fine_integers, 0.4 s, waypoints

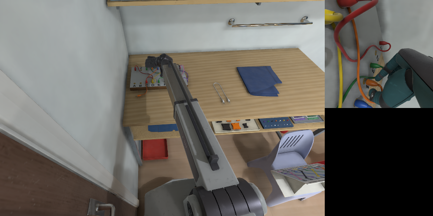R 945 164 892, 68 -16 -72, 22 97 0, 5, tips 15 31 122, 16 64 123, 6 36 87, -9 31 78, -18 32 70. Base. Head -5 53. Camera 28 165 1606, 60 -5 -80, -8 -100 0
94540,16424,89171,2669,23556,-1085,464,1517,3066,12176,1594,6444,12259,618,3616,8713,-910,3111,7839,-1806,3200,6981,0,0,0,-808,9291

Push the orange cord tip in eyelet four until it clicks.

94571,16428,89144,2669,23535,-1085,0,1517,3566,12176,1594,5944,12159,626,3632,8659,-912,3087,7757,-1782,3225,7081,3,26,3,-814,9291
